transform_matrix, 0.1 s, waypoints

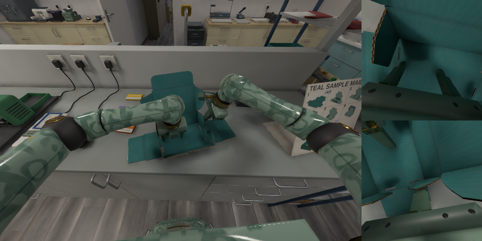R 532 -156 58, 19 29 -94, 96 13 24, 0. L 466 5 16, 14 2 -99, 14 -99 0, 74. Base. Head -5 49. Camera 153 -7 484, 66 -6 -75, -8 -100 0
right matrix: -0.187 0.963 0.192 0.532 0.949 0.127 0.288 -0.156 0.254 0.236 -0.938 0.058; gripper: 0.000
left matrix: 0.980 0.142 0.137 0.466 0.141 -0.990 0.018 0.005 0.138 0.002 -0.990 0.016; gripper: 0.074
base: 0.000 0.000 0.000
head: -0.083 0.849

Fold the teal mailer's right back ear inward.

right matrix: -0.193 0.967 0.166 0.544 0.925 0.123 0.360 -0.173 0.328 0.223 -0.918 0.053
left matrix: 0.982 0.138 0.132 0.467 0.137 -0.990 0.018 0.006 0.133 0.001 -0.991 0.016
base: 0.000 0.000 0.001
head: -0.081 0.849
